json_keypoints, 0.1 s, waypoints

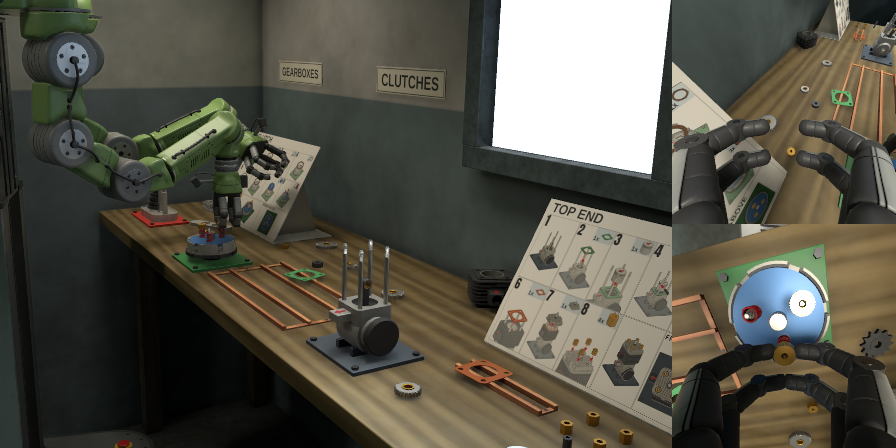R 437 41 84, 0 0 -100, -10 99 0, 16, tips 19 -15 130, 18 17 130, -18 6 130, -18 -5 131. L 587 163 200, 56 -58 -58, -72 -69 0, 28, tips 19 22 131, 18 -22 130, -18 -22 131, -18 21 130. Base. Camera 270 -1861 548, 23 95 -23, 97 -23 1
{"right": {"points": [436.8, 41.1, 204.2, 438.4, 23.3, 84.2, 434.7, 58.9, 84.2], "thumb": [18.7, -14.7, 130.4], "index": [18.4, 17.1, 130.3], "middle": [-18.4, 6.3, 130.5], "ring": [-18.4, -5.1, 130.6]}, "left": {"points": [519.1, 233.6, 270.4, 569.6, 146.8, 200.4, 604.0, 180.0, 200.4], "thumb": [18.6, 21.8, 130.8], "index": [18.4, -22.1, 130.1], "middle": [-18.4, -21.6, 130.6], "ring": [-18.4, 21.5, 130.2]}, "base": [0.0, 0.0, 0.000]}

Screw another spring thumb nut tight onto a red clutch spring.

{"right": {"points": [436.9, 37.9, 203.6, 435.9, 27.4, 83.6, 437.4, 48.3, 83.6], "thumb": [18.6, -7.5, 126.8], "index": [14.4, 3.6, 122.8], "middle": [-18.4, -6.2, 122.0], "ring": [-18.4, 7.4, 122.1]}, "left": {"points": [519.4, 233.8, 270.3, 569.8, 147.0, 200.3, 604.3, 180.4, 200.3], "thumb": [18.6, 21.7, 130.8], "index": [18.4, -22.5, 130.2], "middle": [-18.4, -21.2, 130.3], "ring": [-18.4, 21.4, 129.9]}, "base": [0.2, 0.5, -0.001]}
